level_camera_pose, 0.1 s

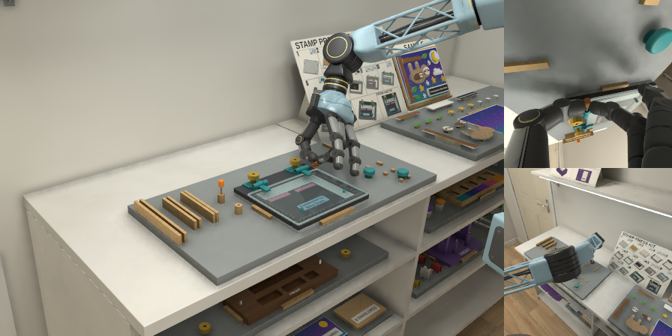R 171 537 1176, -23 83 -51, 62 -27 -73, 4, tips 0 -16 158, 30 95 176, 0 12 160, -30 96 176. Base. Camera 1439, 1 43 90, 100 -3 0
R543634544477583449562473427004t500500500i500500500m500500500r500500500 B500500500

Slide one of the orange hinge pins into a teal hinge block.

R542634543477583449562473427000t500507496m500491495r500499500
